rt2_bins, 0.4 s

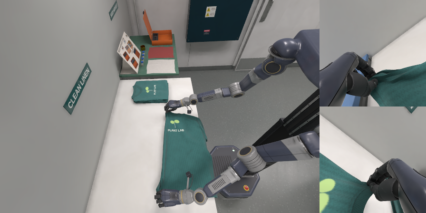R 640 -290 67, 47 -1 -88, 88 -1 47, 0, tips 15 53 119, 22 55 125, 3 56 125, -13 51 122, -28 53 110. L 710 309 85, 51 -1 -86, -86 1 -51, 0, tips 15 -44 122, 18 -60 126, 4 -59 126, -13 -52 122, -28 -54 109. Base. Camera 666 423 1030, 3 -62 -78, -100 1 -5

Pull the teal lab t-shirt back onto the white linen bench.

0 128 128 128 128 128 128 255 128 128 128 128 128 128 128 128 128 128 128 128 128 128 128 128 128 128 128 128 128 255 128 128 128 128 128 128 128 128 128 128 128 128 128 128 128 195 127 127
